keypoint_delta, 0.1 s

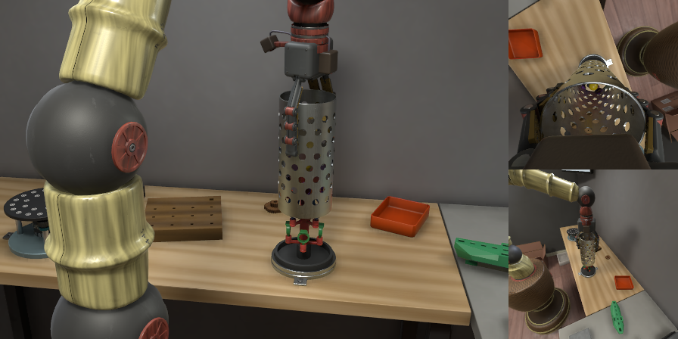R 93 351 996, 0 100 0, -52 0 -85, 100. Base. Camera 606, 0 38 92, 100 0 0

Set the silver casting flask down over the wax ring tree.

R500532500494500489506500510 B500500500
